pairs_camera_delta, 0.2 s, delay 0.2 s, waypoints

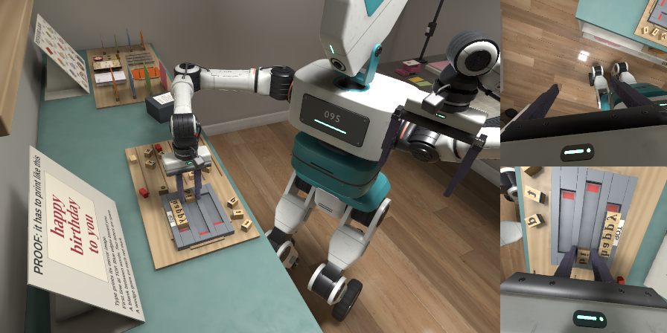R -185 93 1038, -5 77 63, -92 22 -34, 38. L 346 16 708, -5 77 63, -76 -43 48, 128. Base. Camera 779, 5 -77 -63

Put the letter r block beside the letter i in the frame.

R: position x=+1 y=-8 z=-6 rotation rx=-0.2 ry=+0.4 rz=+0.3 | L: position x=+0 y=+0 z=+0 | base forward=-1 left=+0 turn_left=+0.0
